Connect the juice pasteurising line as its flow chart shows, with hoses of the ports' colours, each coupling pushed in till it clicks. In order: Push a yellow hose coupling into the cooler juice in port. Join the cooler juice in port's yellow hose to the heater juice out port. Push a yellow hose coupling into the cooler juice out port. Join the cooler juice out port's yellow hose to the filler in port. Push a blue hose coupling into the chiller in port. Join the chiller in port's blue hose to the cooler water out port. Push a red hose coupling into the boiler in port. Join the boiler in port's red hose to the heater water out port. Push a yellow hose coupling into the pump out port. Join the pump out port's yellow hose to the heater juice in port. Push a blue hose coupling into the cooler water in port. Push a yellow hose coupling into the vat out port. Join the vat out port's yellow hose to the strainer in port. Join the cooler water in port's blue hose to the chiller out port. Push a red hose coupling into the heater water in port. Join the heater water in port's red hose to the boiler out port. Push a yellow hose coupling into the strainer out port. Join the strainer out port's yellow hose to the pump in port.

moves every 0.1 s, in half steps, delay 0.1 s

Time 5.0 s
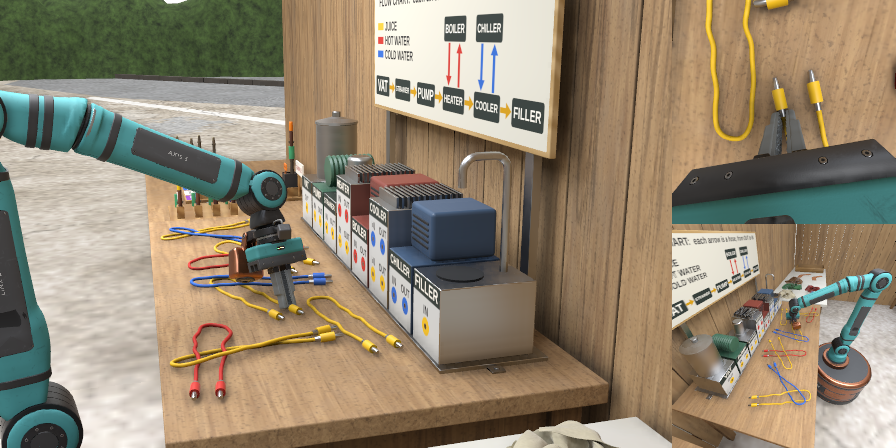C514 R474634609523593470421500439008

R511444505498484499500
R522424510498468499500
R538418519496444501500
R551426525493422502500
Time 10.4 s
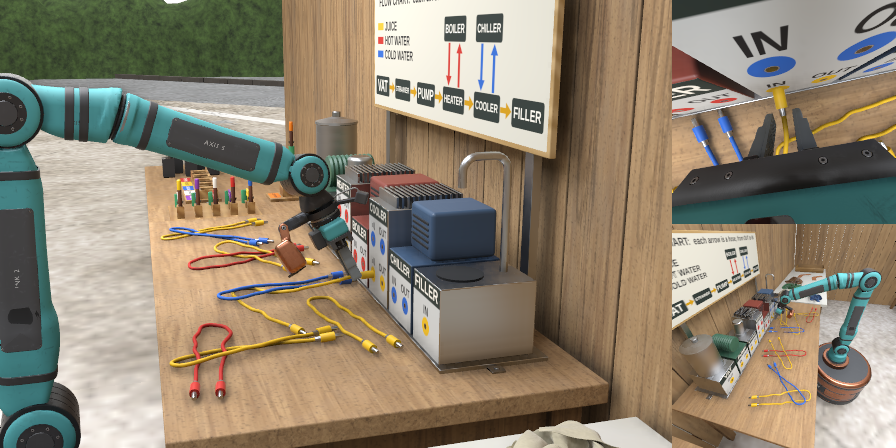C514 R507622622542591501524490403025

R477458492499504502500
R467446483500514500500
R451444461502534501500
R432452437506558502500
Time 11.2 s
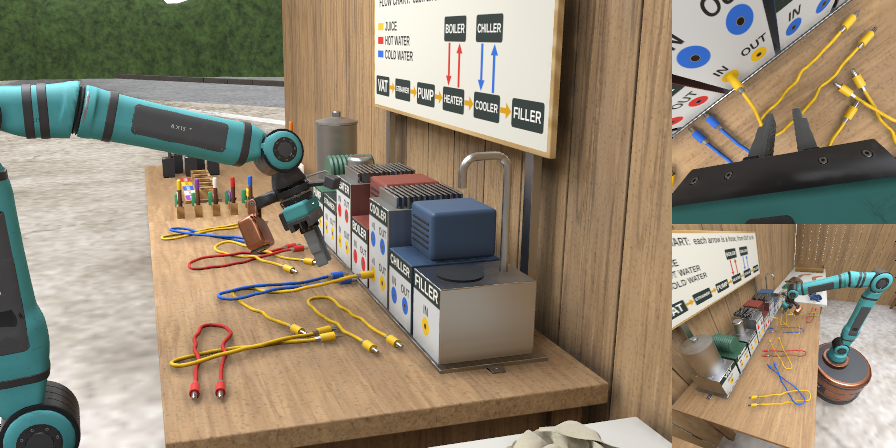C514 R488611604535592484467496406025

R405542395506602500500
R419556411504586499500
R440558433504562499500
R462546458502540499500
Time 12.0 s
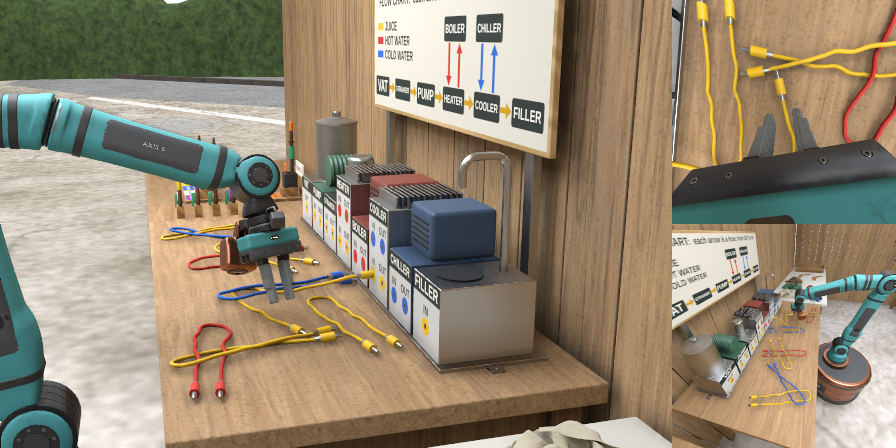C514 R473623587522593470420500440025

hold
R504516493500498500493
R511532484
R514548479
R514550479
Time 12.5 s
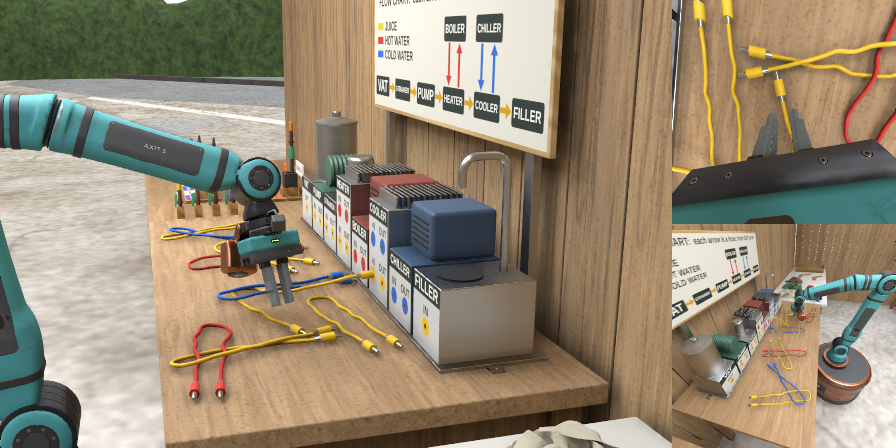C514 R474626585522593470420500440018

R511544482
R508534486
R505522491
hold
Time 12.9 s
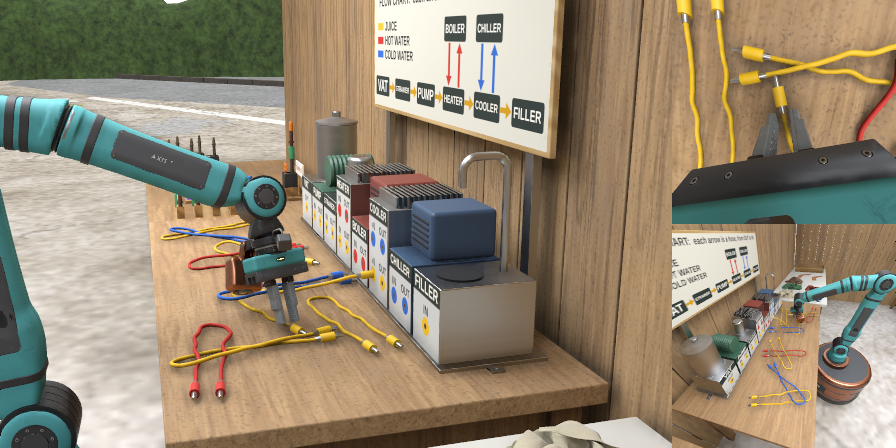C514 R476633582522593470420500440018

hold
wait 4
R500498500
hold
hold
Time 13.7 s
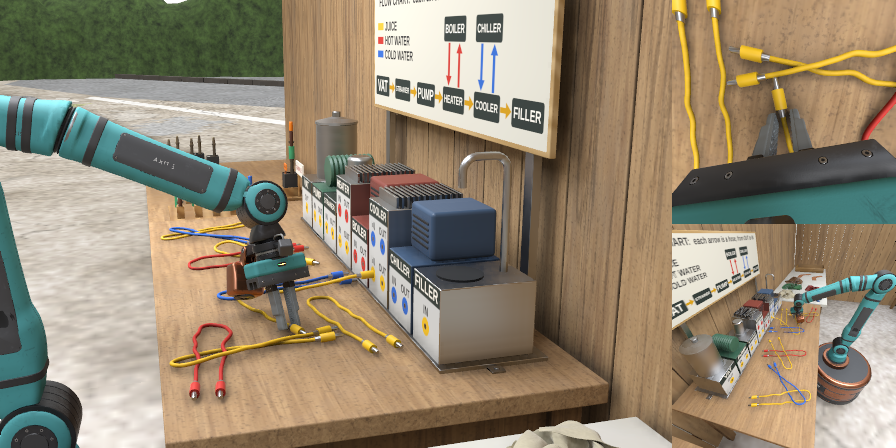C514 R476634582522593470420500440018

R499498502501500498482
hold
hold
R498496499500500500500
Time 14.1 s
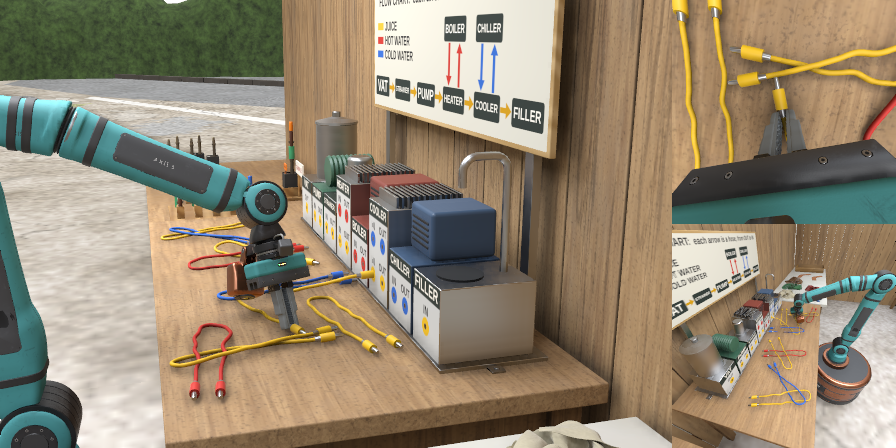C514 R476634582523593470420500440008

hold
hold
R498498499
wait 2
R495494505
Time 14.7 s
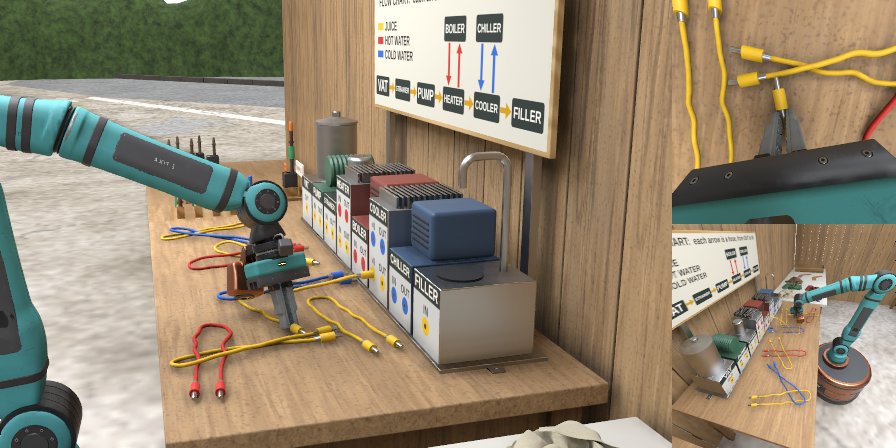C514 R476634582522593470420500440008

R491486510
R486470521500498500500
R483454533500496500500
R485436552500488500500
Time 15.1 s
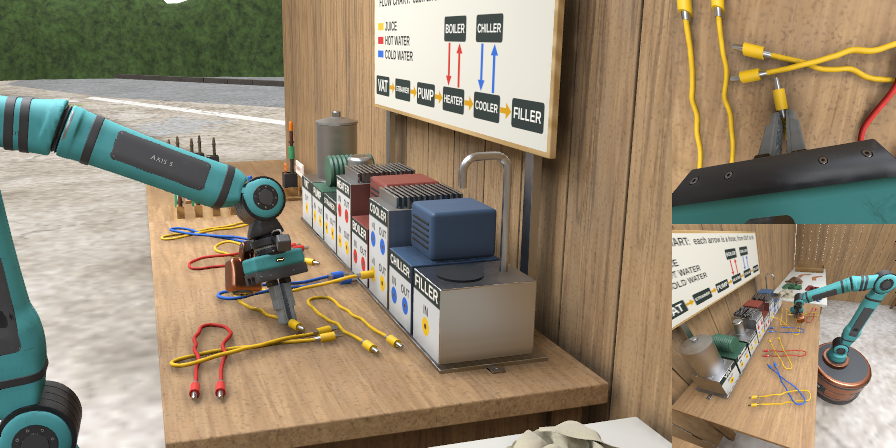C514 R475630585523593470420500439008

R492426573500478500500
R502426598500464500500
R511436617500454500500
R515450633500446500500
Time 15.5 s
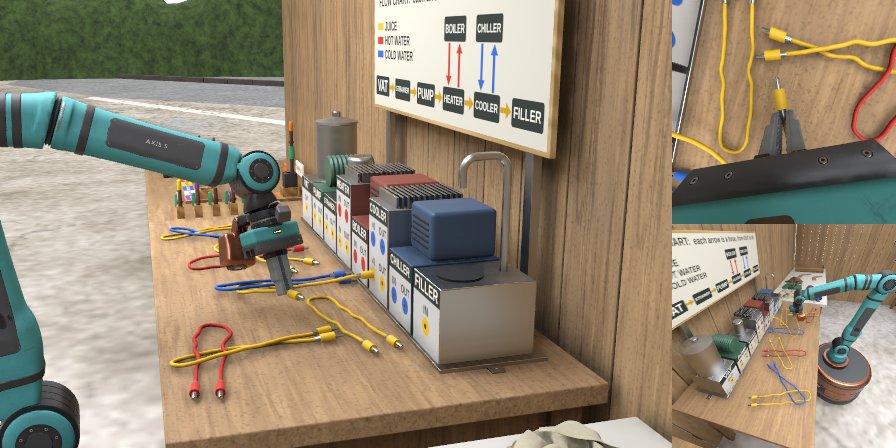C514 R474620597526593473429500429008

R517462640500442500500
R517474646501440498500
R517484648501438498500
R517494648502438499500
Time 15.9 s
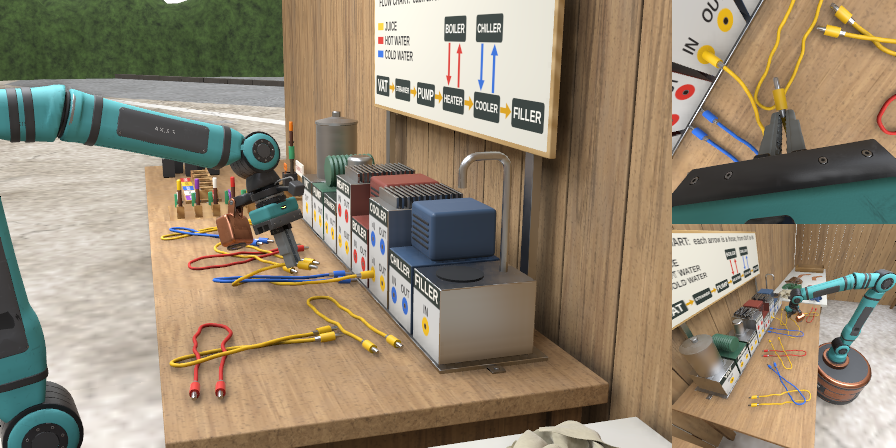C514 R477614619534592482455499411008

R517500648502438499500
R517508648502438499500
R517516646502438499500
R518524644502440499500
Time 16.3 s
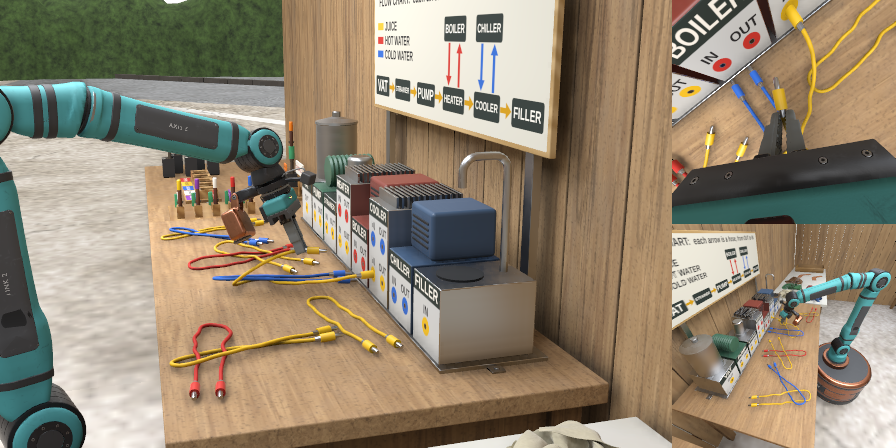C514 R481615646539592497493500400008

R520532636500442500500
R525536617500452500500
R530534593500462500500
R529528560502476499500
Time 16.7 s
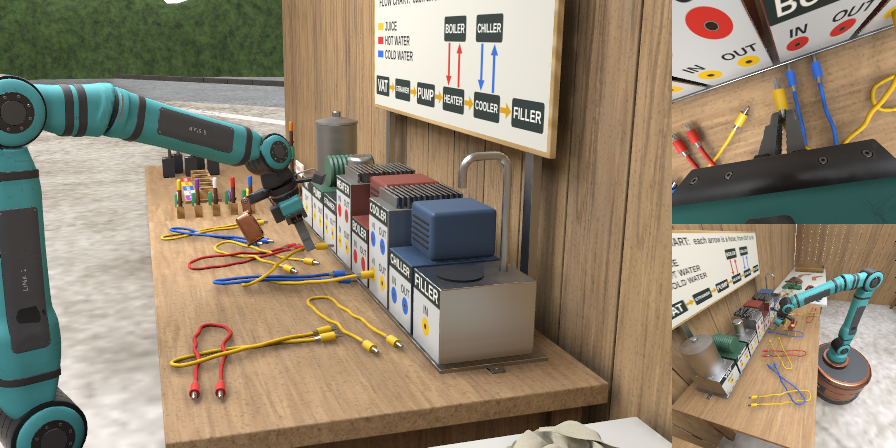C514 R485620667538592507521499402008

R526518534
R515508513
hold
hold
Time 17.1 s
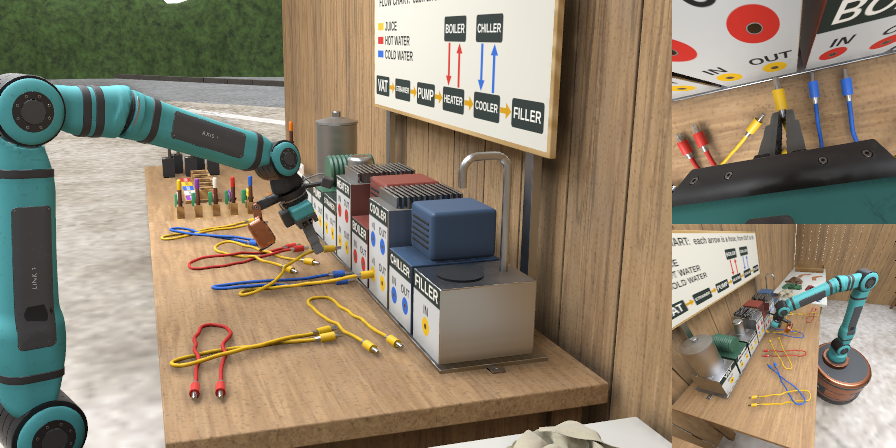C514 R488623671538592510527500404008

hold
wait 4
R499498496
hold
hold
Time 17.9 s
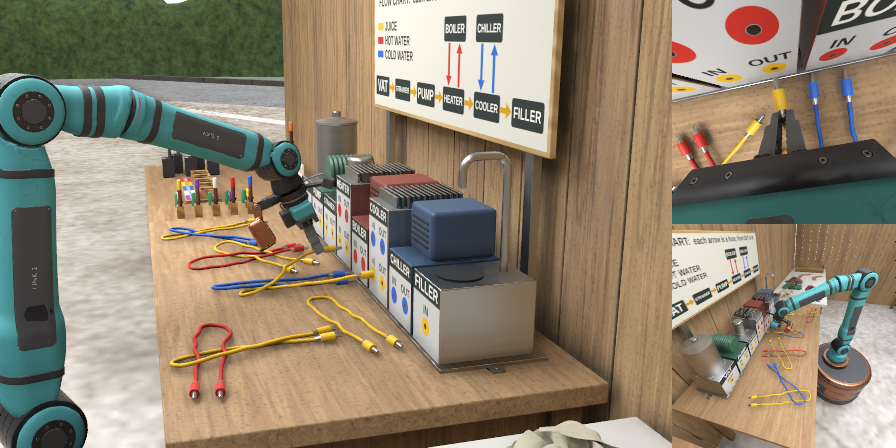C514 R488623671538592510527500404008

hold
R500496500
hold
R506498502501500498500
R512500503501502496500
R515500504
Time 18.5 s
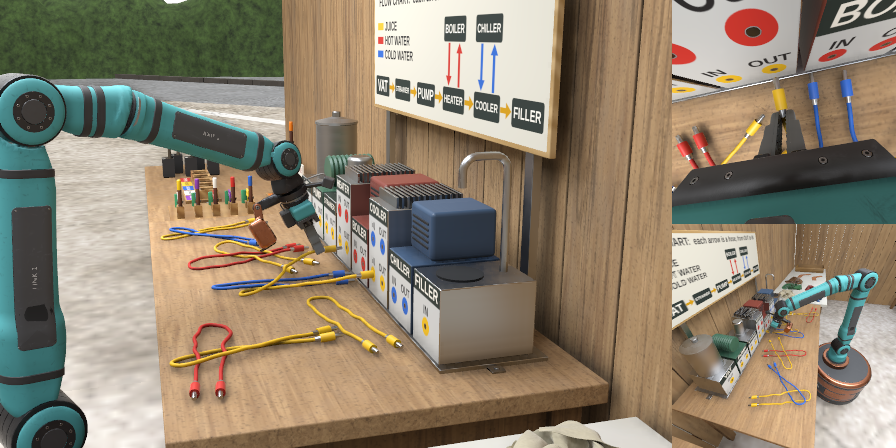C514 R489623671538592510527500404008

R518498503503502497500
R516498502
R514498502
R510498503
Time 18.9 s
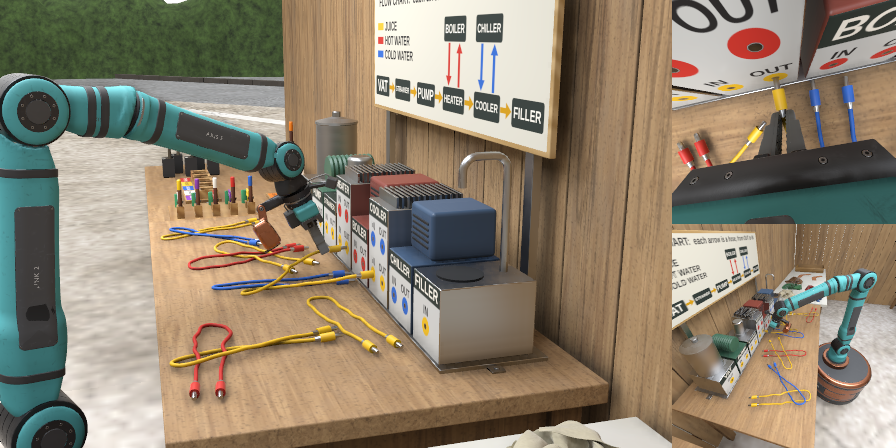C514 R492623672540591511526500403008

hold
hold
hold
R512498503
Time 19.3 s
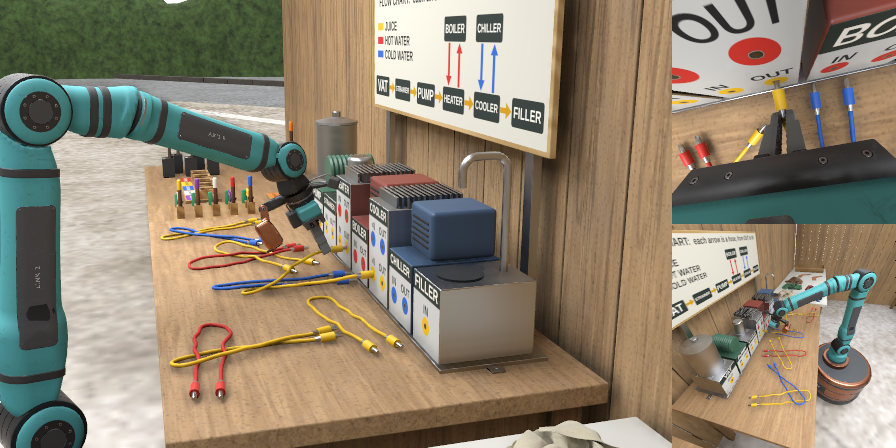C514 R492623672540591511526500403008

R519498505
R526496505501500496500
R528496506
R529496506
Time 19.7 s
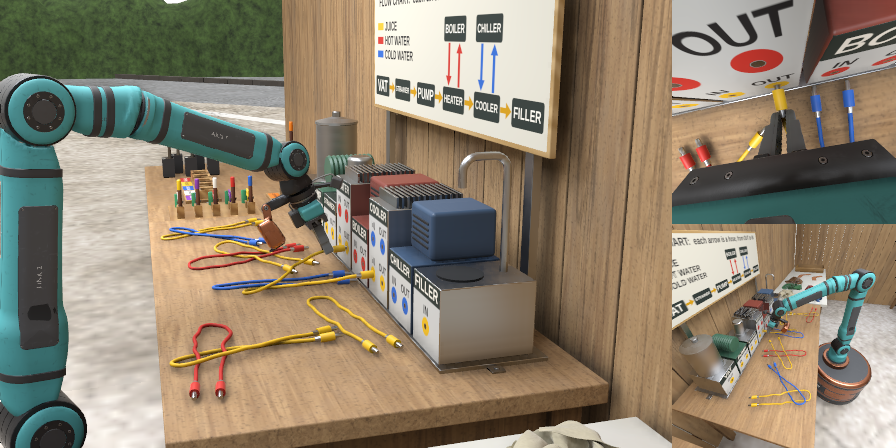C514 R494623672539592511526500403008

R531498509502498492500
hold
hold
R513500504
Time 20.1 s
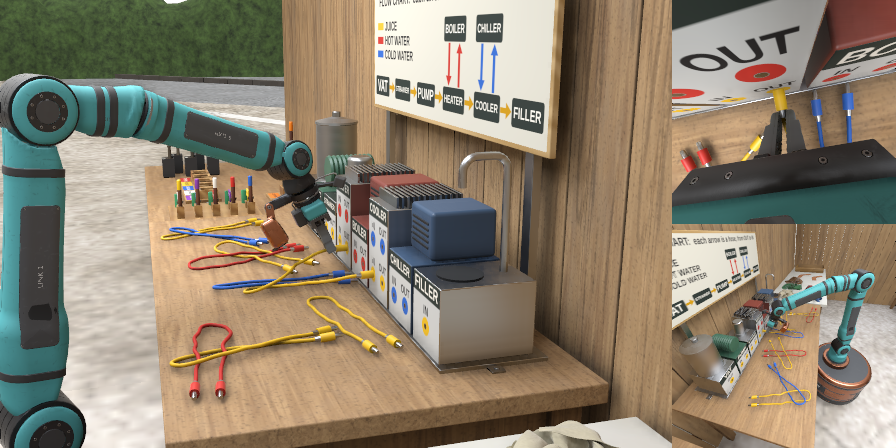C514 R495623673539592511526500403008

R508500502502500494500
R500500500501500496500
R494500498
R493500496
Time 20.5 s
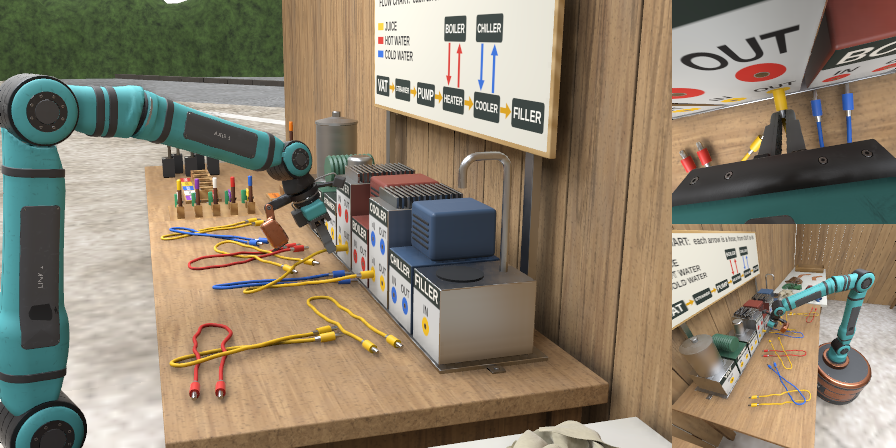C514 R495623673540591511526500403008

hold
R495500496500500500500
hold
hold
R499496498500500500500
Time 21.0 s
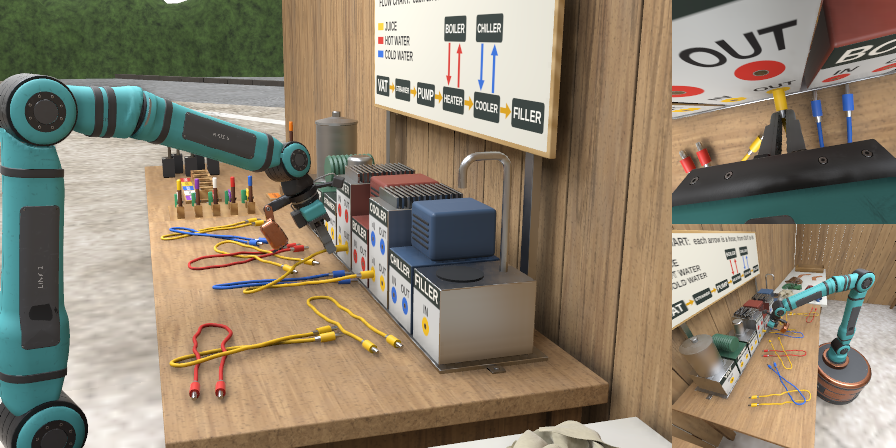C514 R495623673541591511526500403008

hold
hold
hold
R499498498
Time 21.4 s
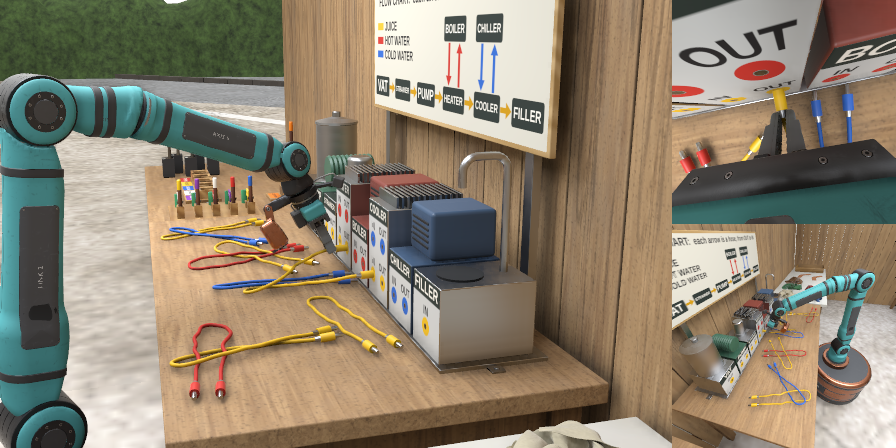C514 R495623673541591511526500403008

hold
hold
hold
R498498499500500500517
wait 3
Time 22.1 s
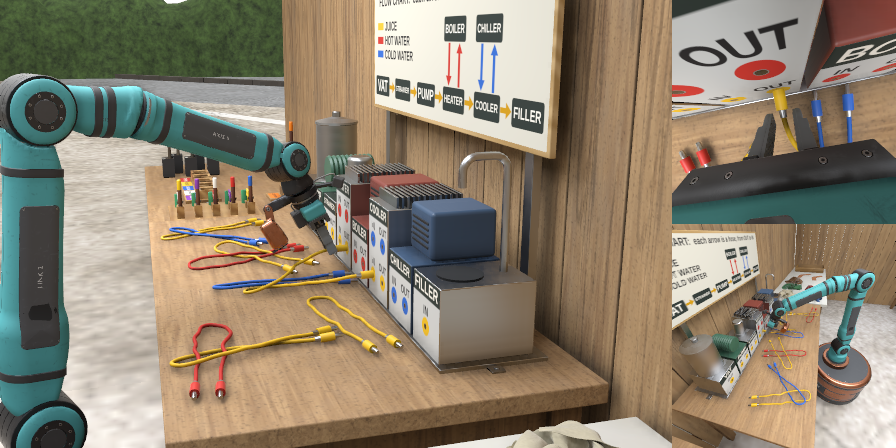C514 R495623673541591511526500404025

R499496498
R497492497
R491482495499500502500
R486468492
R483450487499504502500
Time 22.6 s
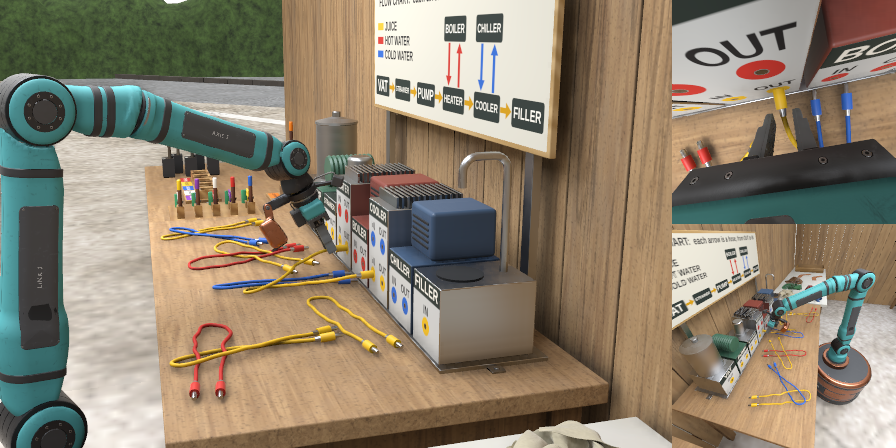C514 R495622673540591511526500403025

R485444465500512500500
R493446436500522500500
R503458399499536502500
R514470369499548502500
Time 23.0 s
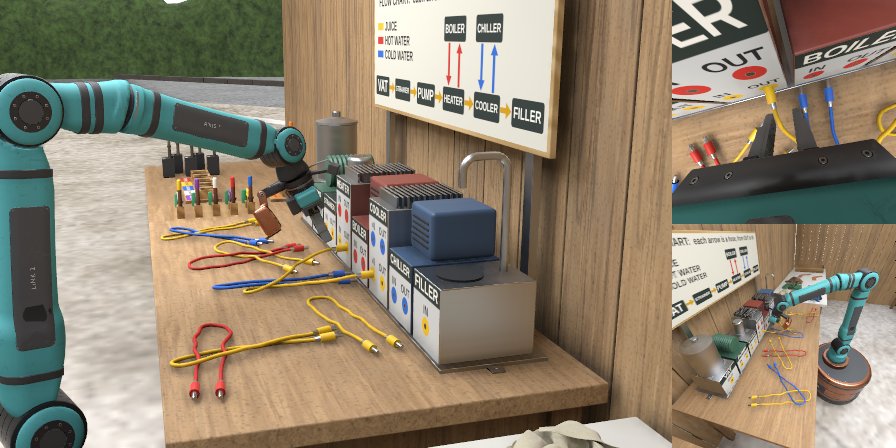C514 R493614666541591508519500402025

R519480350499558502500
R522486340499562502500
R523488334499564502500
R523492334499564502500
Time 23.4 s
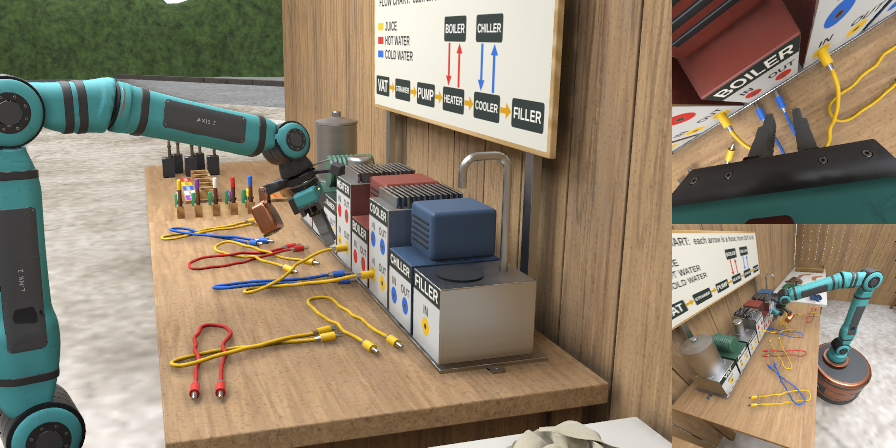C514 R496611643540592495488500401025

R524496332499564502500
R522498334499564502500
R522504334499564502500
R523508334499562502500
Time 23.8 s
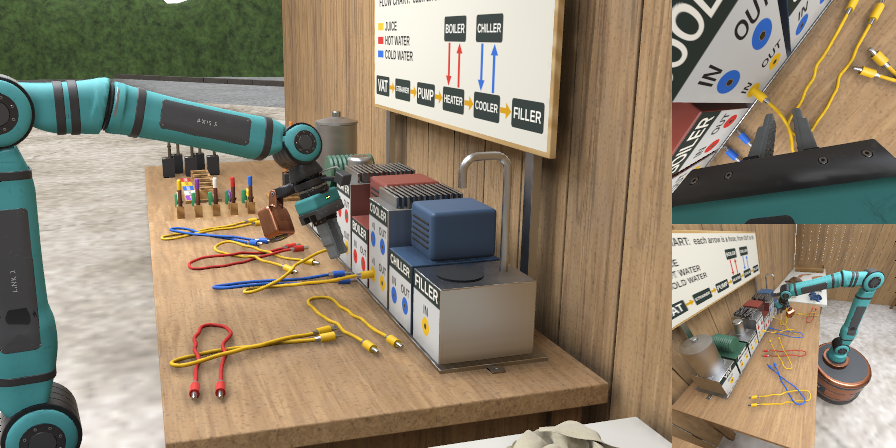C514 R500610613533592481450501413025

R523516334499562502500
R523524336499562502500
R521536344500560500500
R521546352500556500500
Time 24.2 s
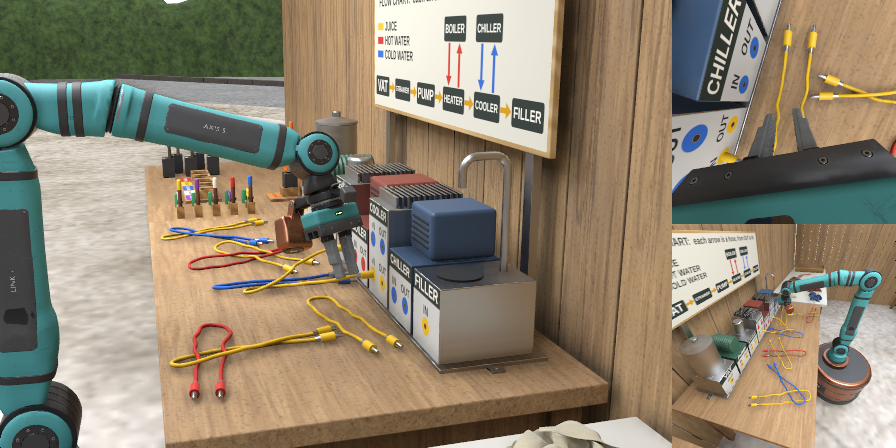C514 R504614586524593472424500435025

R516548376500548500500
R511544408500536500500
R506532441500522500500
hold
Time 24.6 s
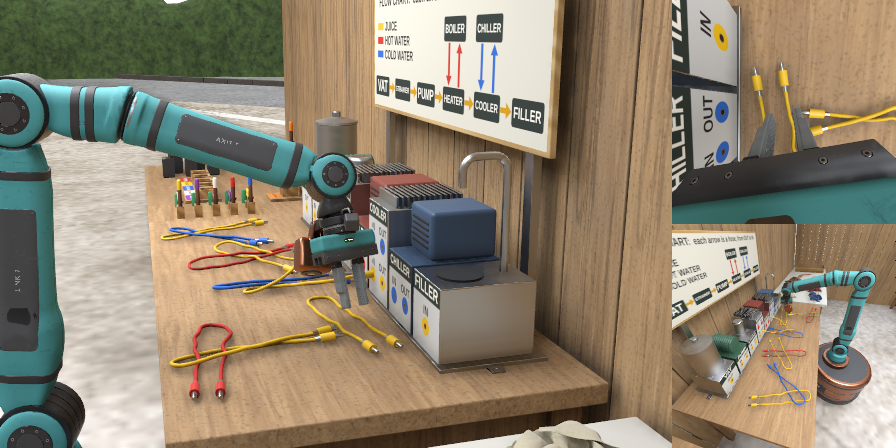C514 R507621570517593468412500453025

hold
R499500498498502499500
hold
hold
